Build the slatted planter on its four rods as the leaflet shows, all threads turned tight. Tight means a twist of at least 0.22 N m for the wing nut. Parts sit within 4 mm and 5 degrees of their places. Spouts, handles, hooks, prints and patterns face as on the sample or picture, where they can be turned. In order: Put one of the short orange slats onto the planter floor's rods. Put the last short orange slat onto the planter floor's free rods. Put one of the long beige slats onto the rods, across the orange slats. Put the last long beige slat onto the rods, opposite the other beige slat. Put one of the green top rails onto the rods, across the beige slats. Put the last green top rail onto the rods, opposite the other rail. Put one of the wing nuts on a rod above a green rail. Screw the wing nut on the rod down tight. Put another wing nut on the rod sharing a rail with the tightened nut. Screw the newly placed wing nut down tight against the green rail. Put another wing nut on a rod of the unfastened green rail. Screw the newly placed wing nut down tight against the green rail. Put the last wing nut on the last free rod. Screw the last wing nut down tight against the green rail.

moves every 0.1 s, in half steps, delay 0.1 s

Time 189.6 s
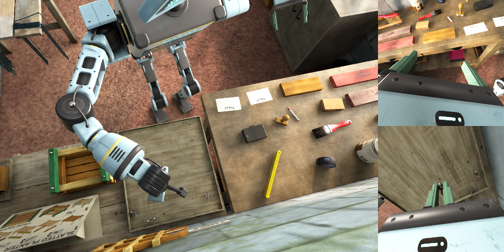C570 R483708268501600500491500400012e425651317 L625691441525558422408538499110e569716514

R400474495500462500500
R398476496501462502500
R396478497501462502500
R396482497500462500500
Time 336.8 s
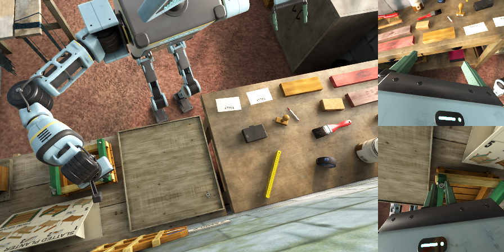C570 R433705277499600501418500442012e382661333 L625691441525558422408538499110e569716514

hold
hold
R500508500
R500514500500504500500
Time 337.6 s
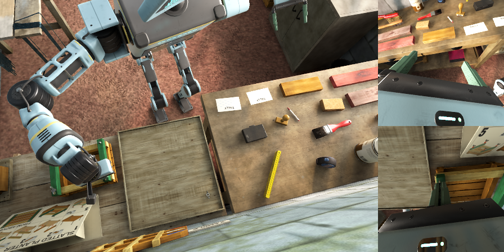C570 R433705277499600501406500466002e382661333 L625691441525558422408538499110e569716514

R500516500498538501500
R502516499500514500500
hold
hold
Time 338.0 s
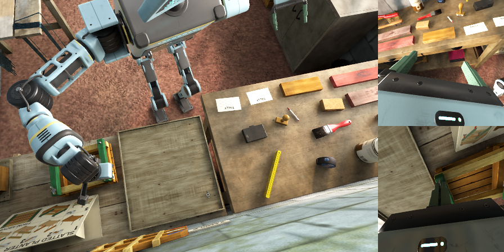C570 R433705277499600501401499488002e382660333 L625691441525558422408538499110e569716514

R500516500499500498500
R500516500499506498500
R502516499499536498500
R502516499499570498500
R502516499497584499500
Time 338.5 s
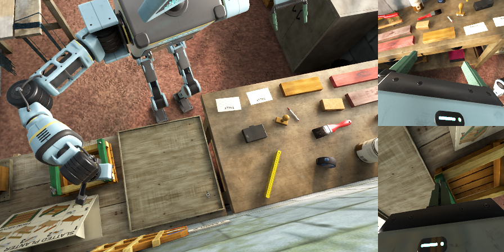C570 R433705277500600501400500499002e382660333 L625691441525558422408538499110e569716514

R502516499498582501500
R503516501498554501500
hold
hold
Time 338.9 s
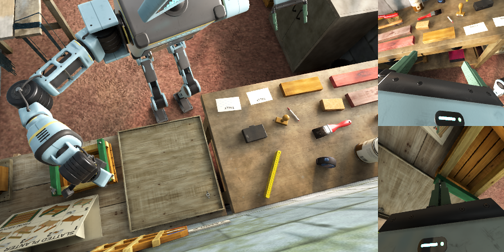C570 R433705277501600501413500549003e381661333 L625691441525558422408538499110e569716514

hold
hold
R502516499498528501500
R502516499499556503500
R502516499499566503500e500498500
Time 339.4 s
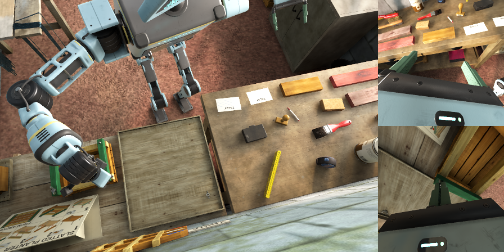C570 R433705277501600501417500556003e381661333 L625691441525558422408538499110e569716514

R503516501499562503500e500498500
R503516501498542501500e498502501
Re498504501
hold
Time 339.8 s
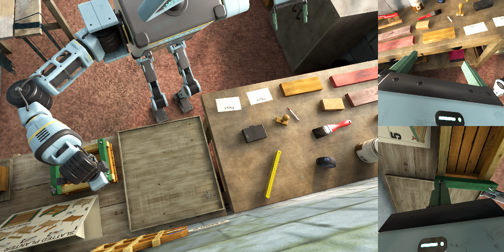C570 R433705277501600500445500584003e381660333 L625691441525558422408538499110e569716514

hold
hold
R499516498501534502500
R499516498501560502500
R499516498501548502500
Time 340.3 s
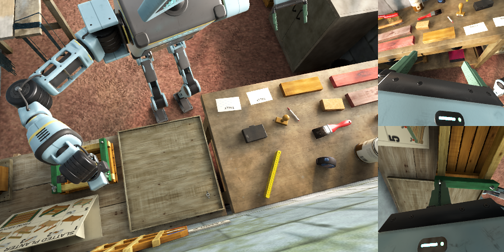C570 R433705277501600500454501589003e381660334 L625691441525558422408538499110e569716514

hold
hold
R497516499
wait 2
R498508501
R500502500500500500519
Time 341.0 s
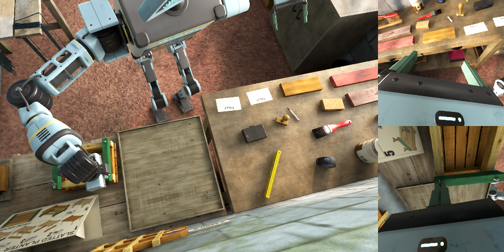C570 R433705277501600500472500596003e381661333 L625691441525558422408538499110e569716514

R500500500
hold
hold
hold
